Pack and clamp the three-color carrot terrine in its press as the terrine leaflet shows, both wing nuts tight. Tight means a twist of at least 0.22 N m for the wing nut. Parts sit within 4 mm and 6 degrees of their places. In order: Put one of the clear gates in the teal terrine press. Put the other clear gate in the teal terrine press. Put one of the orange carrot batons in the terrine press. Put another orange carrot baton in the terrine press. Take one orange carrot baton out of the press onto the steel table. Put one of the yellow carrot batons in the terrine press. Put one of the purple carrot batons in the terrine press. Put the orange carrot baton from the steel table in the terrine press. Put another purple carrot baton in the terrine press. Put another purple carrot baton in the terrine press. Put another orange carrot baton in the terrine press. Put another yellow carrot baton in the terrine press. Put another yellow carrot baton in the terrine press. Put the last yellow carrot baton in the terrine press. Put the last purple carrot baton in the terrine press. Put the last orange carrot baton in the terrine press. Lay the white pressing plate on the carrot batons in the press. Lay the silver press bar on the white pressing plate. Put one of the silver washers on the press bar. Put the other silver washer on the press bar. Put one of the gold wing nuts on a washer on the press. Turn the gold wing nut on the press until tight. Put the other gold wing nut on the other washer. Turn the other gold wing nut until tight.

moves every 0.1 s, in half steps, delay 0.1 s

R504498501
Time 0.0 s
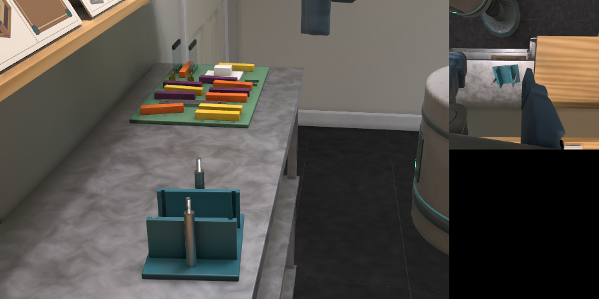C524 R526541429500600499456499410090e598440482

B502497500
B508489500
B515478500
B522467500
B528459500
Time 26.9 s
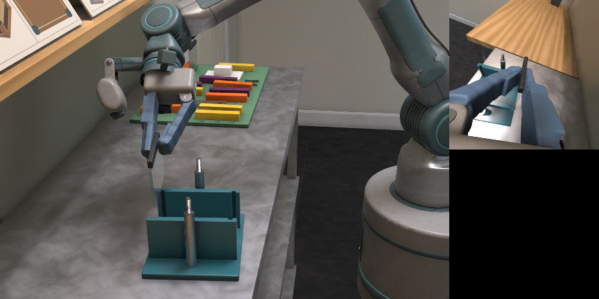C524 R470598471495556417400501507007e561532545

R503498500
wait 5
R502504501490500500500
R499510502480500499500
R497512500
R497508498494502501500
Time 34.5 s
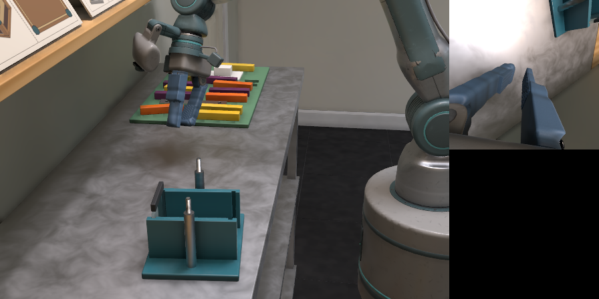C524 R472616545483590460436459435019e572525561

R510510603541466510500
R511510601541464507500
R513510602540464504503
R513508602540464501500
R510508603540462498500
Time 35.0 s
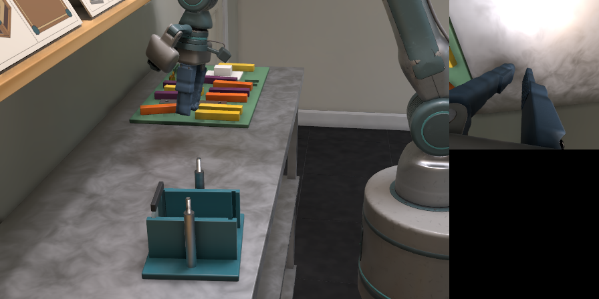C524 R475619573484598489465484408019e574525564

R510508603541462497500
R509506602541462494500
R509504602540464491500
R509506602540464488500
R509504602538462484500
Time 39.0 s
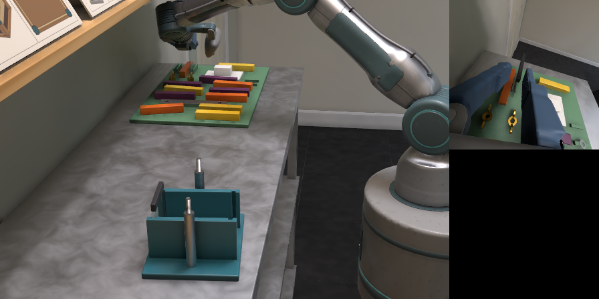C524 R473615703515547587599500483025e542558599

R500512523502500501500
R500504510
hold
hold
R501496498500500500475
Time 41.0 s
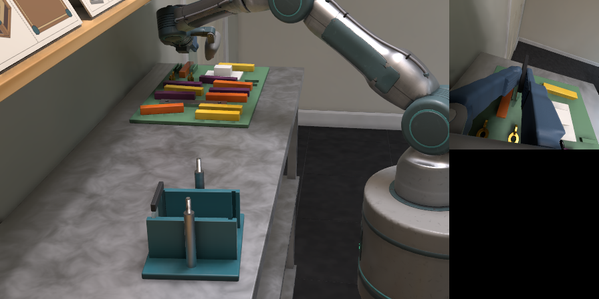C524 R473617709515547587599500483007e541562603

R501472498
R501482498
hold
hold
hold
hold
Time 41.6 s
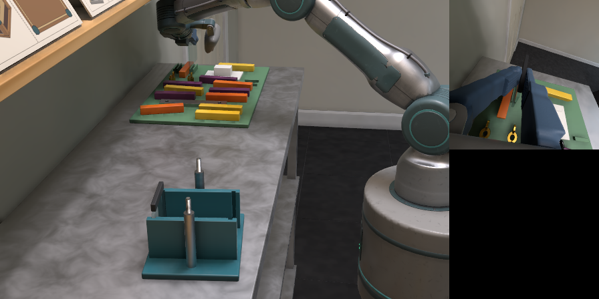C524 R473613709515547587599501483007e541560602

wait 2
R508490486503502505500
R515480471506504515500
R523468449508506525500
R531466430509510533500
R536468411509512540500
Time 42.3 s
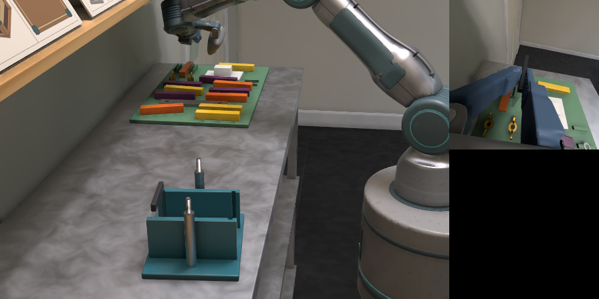C524 R477609702512544589597515480007e546553598

R539474400508514545500
R538480395502514545500
R535484392498516544500
R531486391491518544500
R526486390485518542500
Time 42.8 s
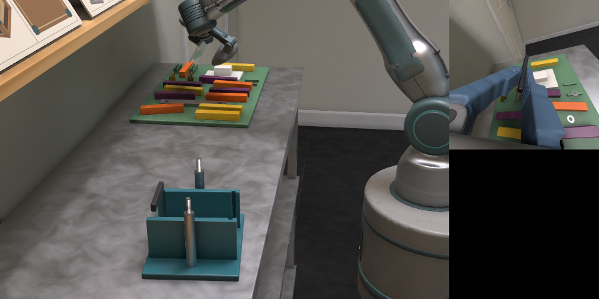C524 R486603674504545589579553469007e560535581

R523486391482520539500
R519488390478520537500
R515490392477522535500
R514488393474524533500
R512488392472524532500
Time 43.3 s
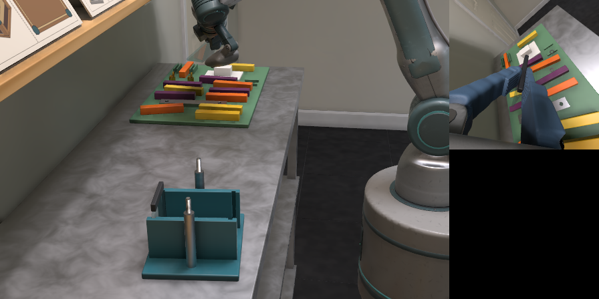C524 R492601645502561580548569446007e574525569

R509488392471526530500
R509488392469526529500
R508490394469528526500
R508488394468528523500
R506488393467530522500
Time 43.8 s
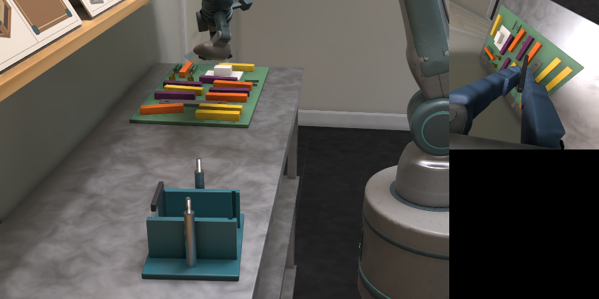C524 R494598616500579561514560421007e584521562

R506488393465530521500
R504490393465530518500
R504488393465532515500
R504488393466534514500
R505488391464534513500
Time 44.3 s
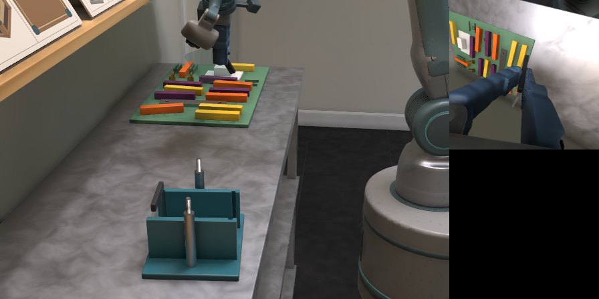C524 R496595587498594535480534408007e590520558

R504488393464534510500
R504488393464534507500
R504488393462534506500
R504488393463534504500
R504488393463534501500
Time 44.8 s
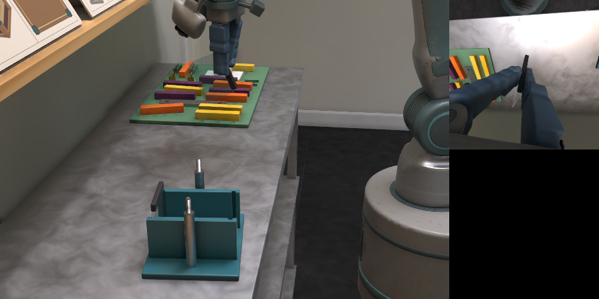C524 R497593558498600505448503414007e593519557

R502488392463534498500
R502488392463536498500
R502490392463534496500
R504490393462534493500
R501492393462534490500
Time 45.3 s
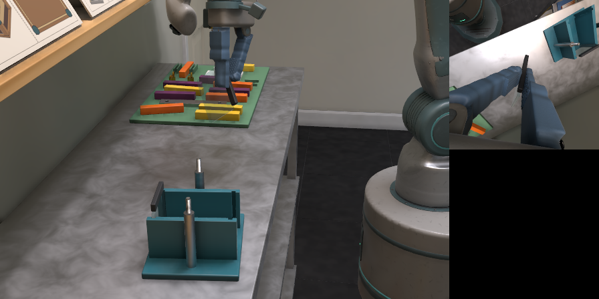C524 R498591530497596474423481439007e594519555

R502494394462532490500
R502496394462532487500
R502498394461532484500
R502502394461530482500
R504506396462528480500
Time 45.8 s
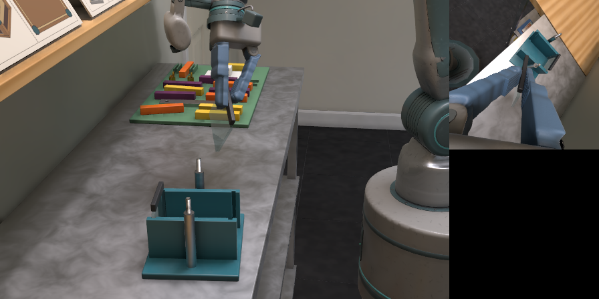C524 R498591501496583445406478473007e593519554

R503510397463526478500
R503514400463526478500
R503518410465524477500
R503520423469520481500
R502516443477514484500
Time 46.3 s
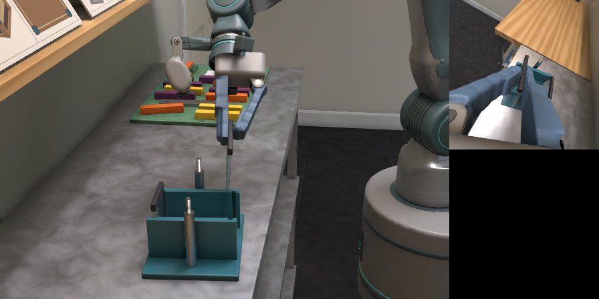C524 R499596475496563423400495501007e588521550

R502508463485508490500
R499502482
hold
hold
hold
hold
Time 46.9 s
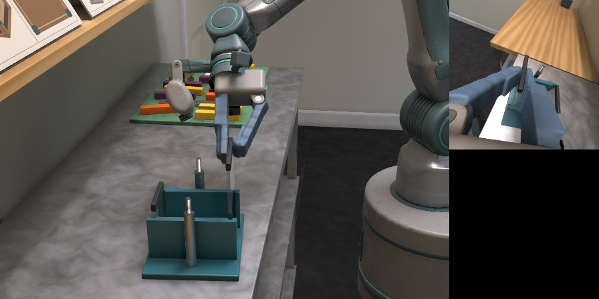C524 R499599469495556418400501506007e584522548

hold
R503498502
R503498505
hold
hold
R503496500
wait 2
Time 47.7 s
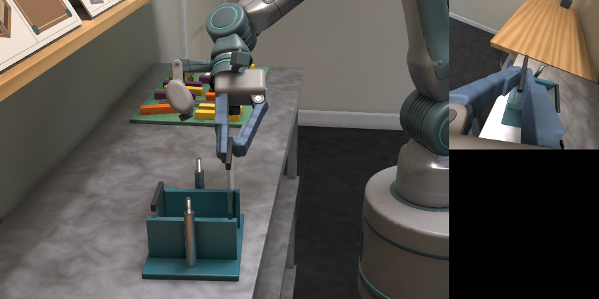C524 R499599469495556418400501506007e584522548

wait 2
R502502501499500502500
R502506501498502503500
R501508498
R500508497
R498504493
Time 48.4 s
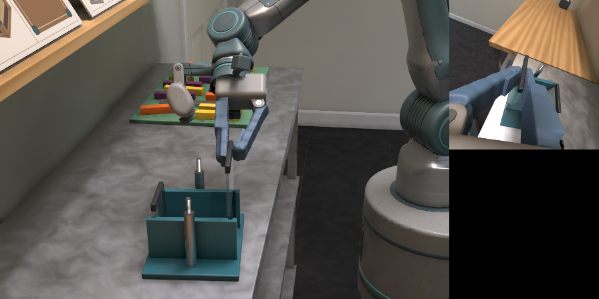C524 R499601469494555417400500507007e584522548

R502500491
R505498491
R507498491
R507500491
R509500489
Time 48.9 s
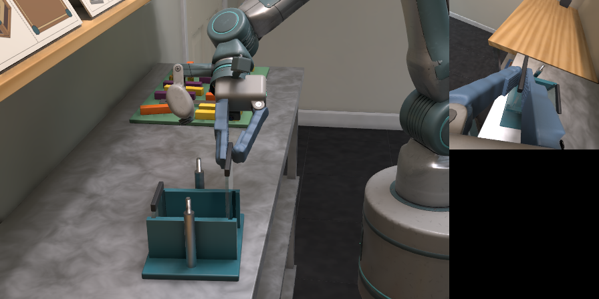C524 R499601468494557418400500508007e583522548

R510500490
R510500490
R505502491496498499500
R501504493494498498500
R500506497488496498500
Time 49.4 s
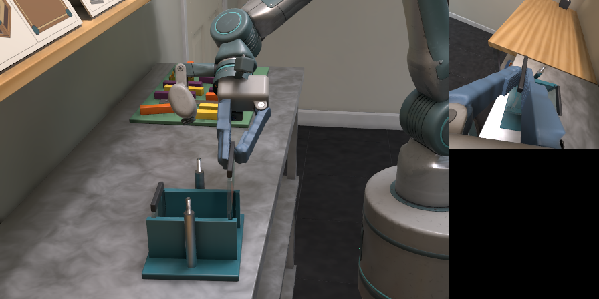C524 R499600467493555417400499508007e584522548

R501508498486494499500
R502510501484496500500
R504512501486498499500
R506512499490502500500
R505512497496504499500
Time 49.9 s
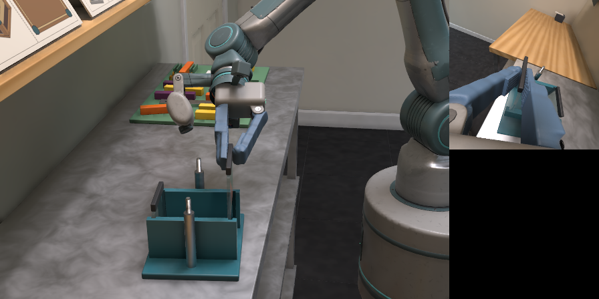C524 R499602469495545411400500505007e580523548

R507510495497504500500
R507512495497504500500
R504514498497502498500
R503516500497498498500
hold
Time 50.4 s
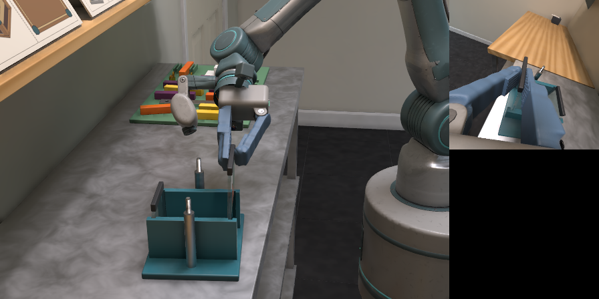C524 R499602469493542410400499507007e581523548

hold
hold
hold
R503502502
R503492502
R505486504507500498500
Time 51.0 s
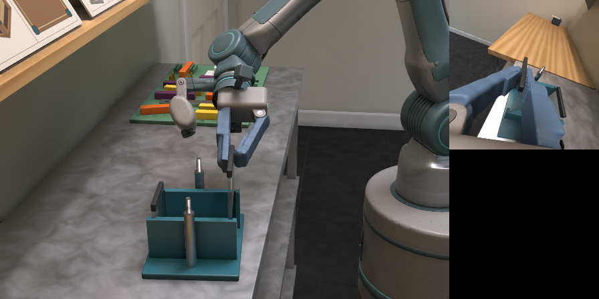C524 R499602468494542409400500507007e580523548

R506482502511500499500
R504482501513500500500
R502486501514500501500
R502488501514500498500
R503488500511500499500
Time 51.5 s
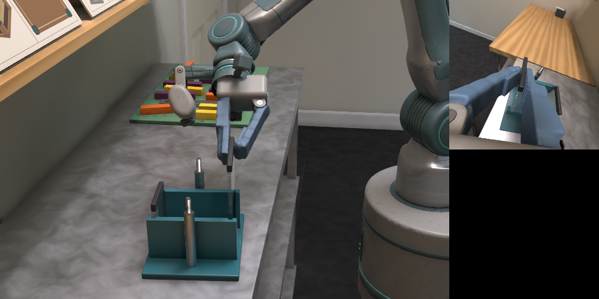C524 R499599469494550414400500507007e584522549

R503490500507500501500
hold
R503498502
hold
hold
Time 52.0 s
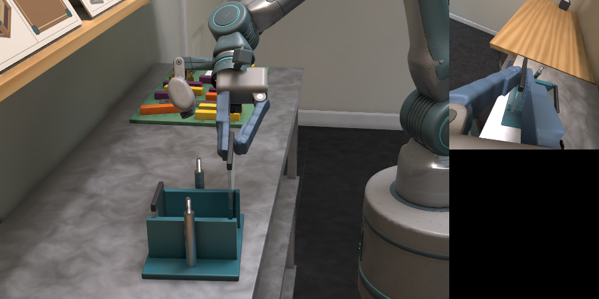C524 R499598469494555417400500507007e585521549

hold
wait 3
R502504501486500502500
R500510500473502502500
R496512499479502501500
R497508498
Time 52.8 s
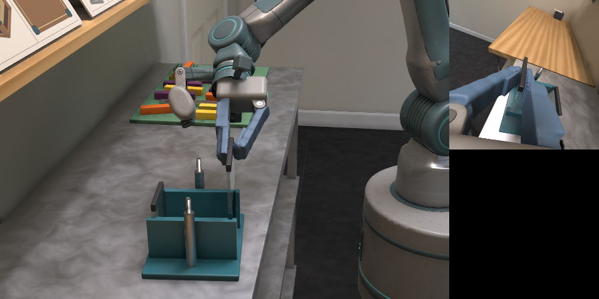C524 R499600469493546411400501508007e583522549

R499504494
R502498491
R505496494
R509496495
R509498495
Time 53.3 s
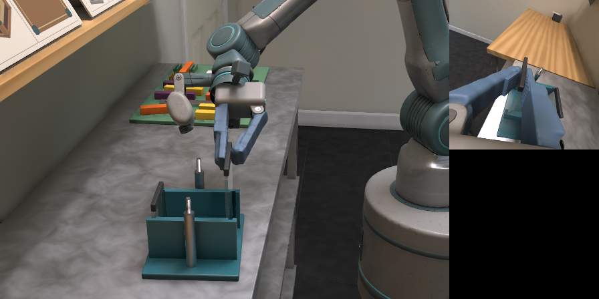C524 R498601467493545411400500508007e581523548

R511500493
R511500493
R511500493
R505502494496500499500
R498500499494498498500
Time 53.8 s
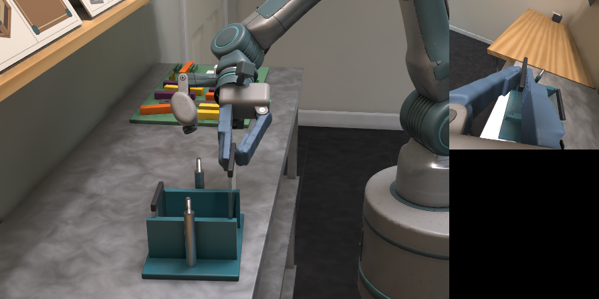C524 R500601466492545411400499508007e582522548

R498502503490496500500
R499502504489494501500
R501504506486496502500
R502506507486500502500
R503506505489504501500
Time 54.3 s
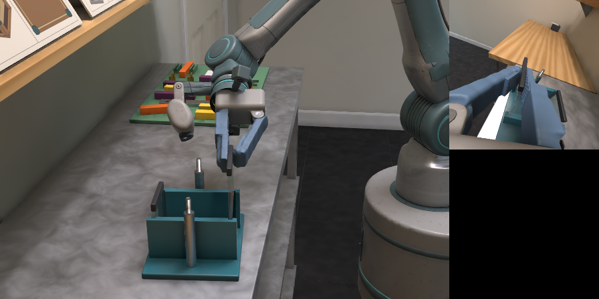C524 R499602468496535406400500505007e577524548

R506506502494506501500
R506506502497508500500
R506508502
R504506501
R502506501498498499500
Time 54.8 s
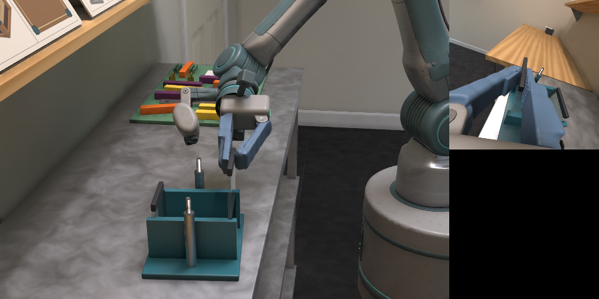C524 R500603469491531405400499509007e577524548

hold
R502498501498498499500
hold
hold
R504504501504500501500
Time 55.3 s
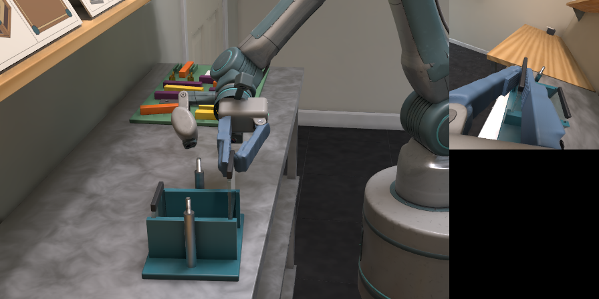C524 R499604469493531405400501508007e576524548

R503514502507500501500
R502528501506500499500
R502540501
R503546502
R503544502
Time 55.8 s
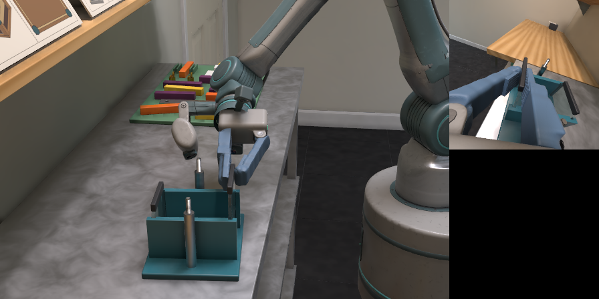C524 R499611469493534406400501508007e573525547

R503532502
R503518502
R503508502
hold
hold
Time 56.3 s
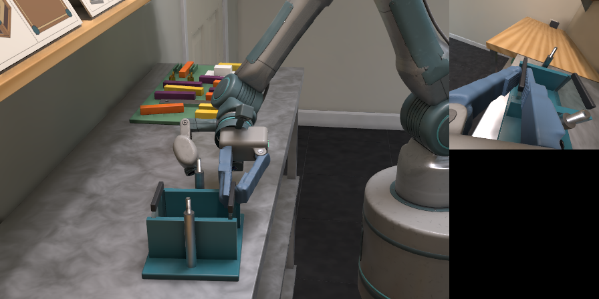C524 R499618469493534406400501508007e568528546

hold
R503496502502500501510
R503496502502500501509
hold
hold
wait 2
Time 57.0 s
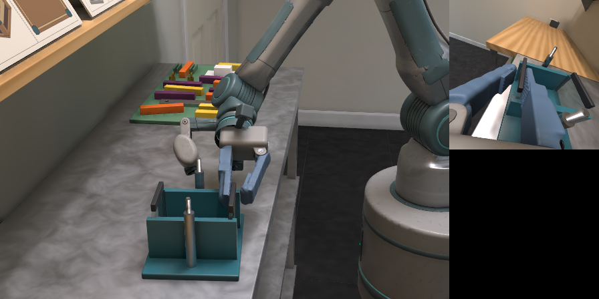C524 R499618469493535406400500508016e568528546

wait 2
R500492503
R497482507
R499464517
R504450524
R506452528503500502500
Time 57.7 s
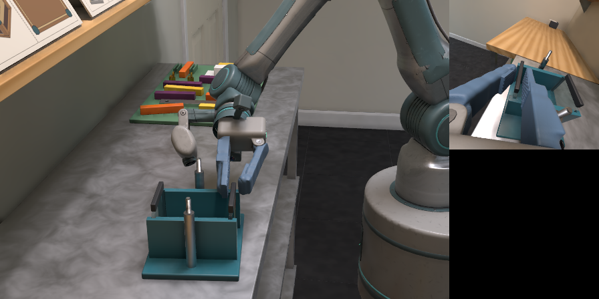C524 R499613472493535406400500508016e570527547

R502464532505498507500
R498476550510496516500
R496484569517494524500
R495488586522490530500
R491494598525488536500
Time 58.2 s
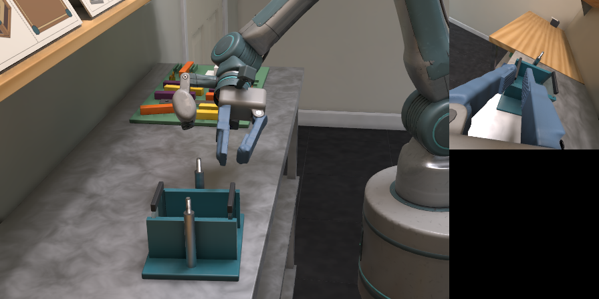C524 R498606485490543410401486504016e580523552

R486500604527486537500
R483502604528486535503
R480508605528484535500
R479510603531484535500
R474512602532482533500
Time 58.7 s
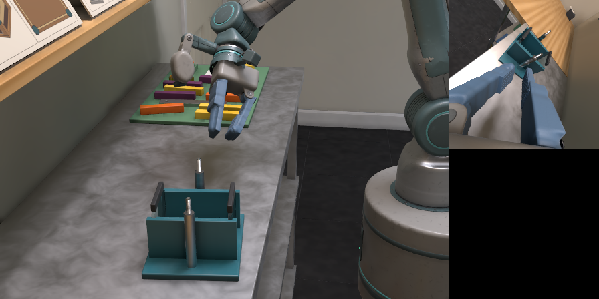C524 R493607513485560421412455483019e585521558

R474512602531480532500
R473516601531480532500
R473516601532480531503
R473516601533478529500
R472518603533478529500
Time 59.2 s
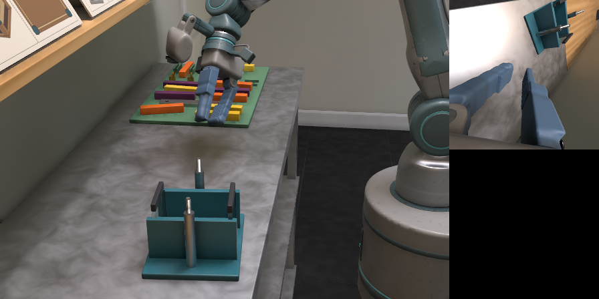C524 R486611541478574437434441454022e584521563

R472518603534476527500
R472518603534476525503
R470518602534476525500
R470518602535474523500
R470518602537474522500
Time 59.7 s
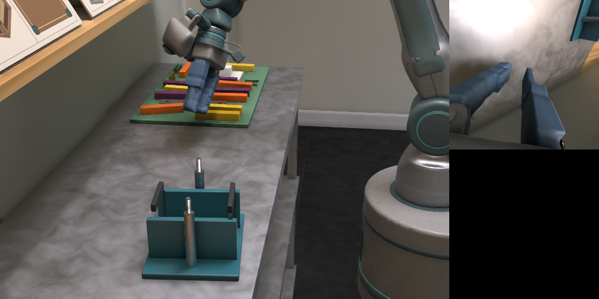C524 R478616569470585456462447424025e580523568

R469516603537474522500
R470516602536474519500
R470516602537474517500
R469518600537472517500
R470516599537472514500
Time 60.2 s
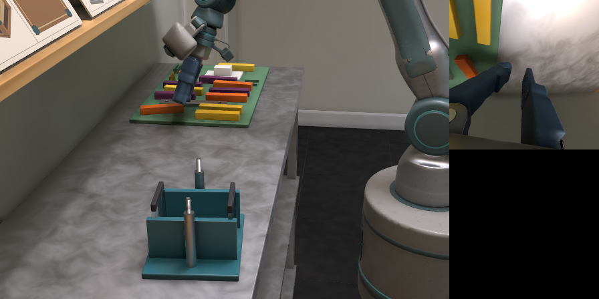C524 R469621596463590477491472404025e573526574

R473516591536476513500
R476512581532478511500
R484508559522484507500
R488506537515490504500
R495502516
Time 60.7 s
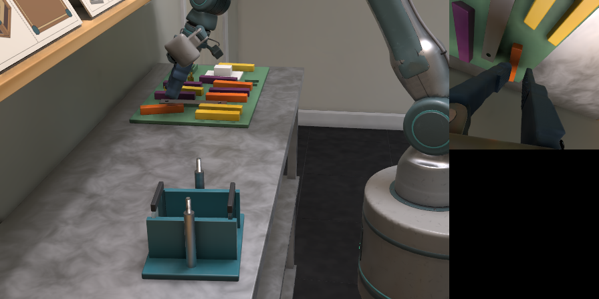C524 R463625617458591492512497401025e568530580

hold
hold
R501498498502500501500
hold
hold
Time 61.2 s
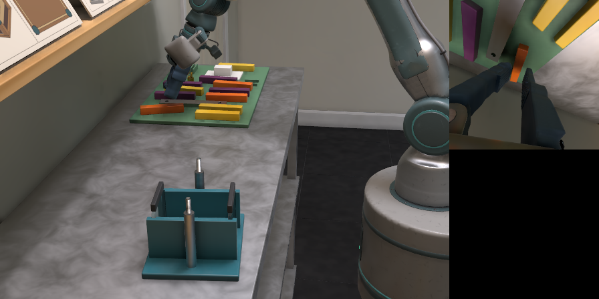C524 R462625619458591494514500401025e567531580

hold
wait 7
R490508497
R480518497500502500500
R473530499
R473534499500502503500
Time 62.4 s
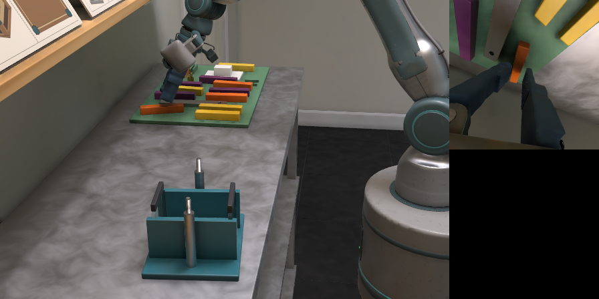C524 R459628618458591495513500401025e565532581

R477530500
R487522500
R494510501500500500500
hold
hold
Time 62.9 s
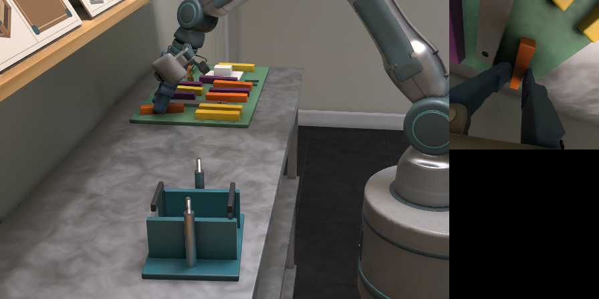C524 R455635619457590495512500401025e559536583

R503498500500500500487
hold
hold
R501496498
hold
hold
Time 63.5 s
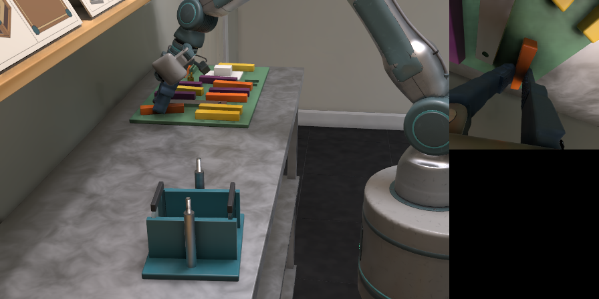C524 R455635619458590495512500401018e559536583

R503496500500500500492
hold
hold
R501482498
R501466498
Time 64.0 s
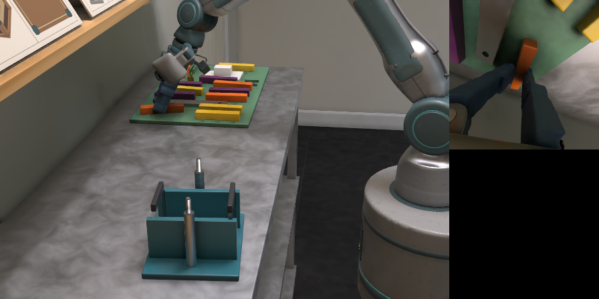C524 R455634619458590495512500401018e559536583

R505460491
R506464479
R509470456500502500500
R514474432500504500500
R520472408501504498500
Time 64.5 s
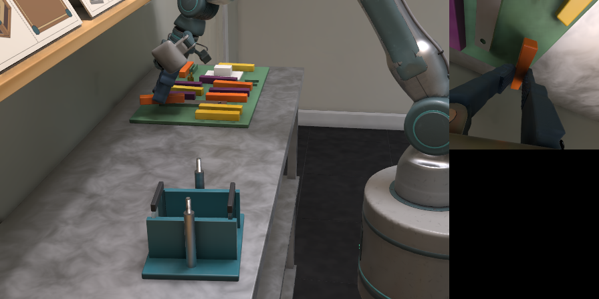C524 R456626612457590495511500401018e563532579

R521468394
R523466385500504497500
R522464382500504497500
R524462381500504497500
R522464382
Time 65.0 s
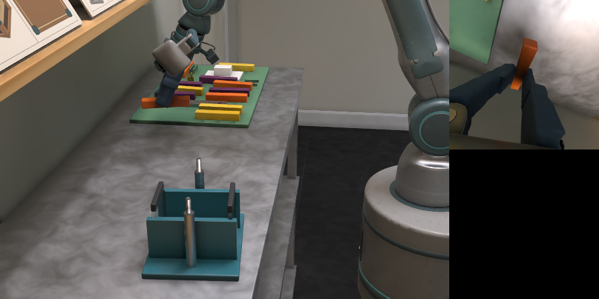C524 R461617582459591498507501400018e574525566

R522464382498504499500
R522464382500504497500
R524464381498504496500
R522464382498504496500
R522464382
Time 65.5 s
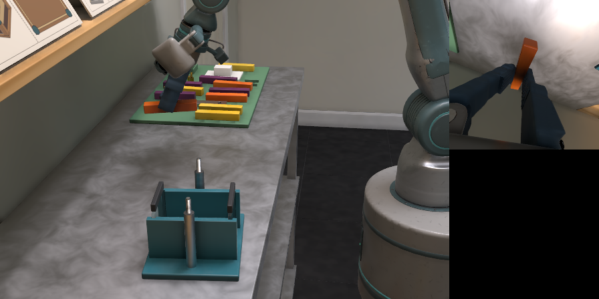C524 R467608549461592500503501400018e583522556

R524466381498504499500
R524468381498504499500
R524470381500504497500
R522474379498504496500
R522478379497504498500
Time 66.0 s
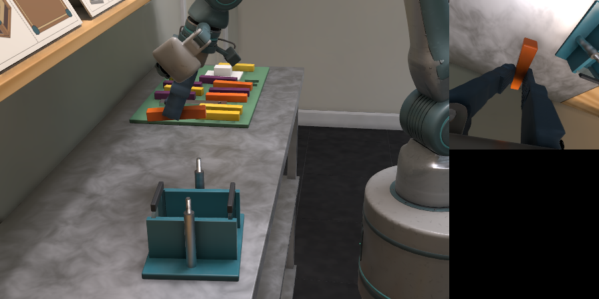C524 R473600516463593502498502400018e585521548

R523484378498504499500
R525492379498504499500
R525508379
R526524385497502498500
R523538398498504499500
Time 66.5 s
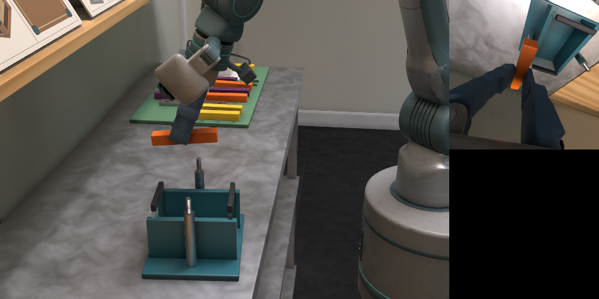C524 R480599483464593503495501400018e580524536

R521544417498504499500
R516538441
R510524465
R507510485
hold
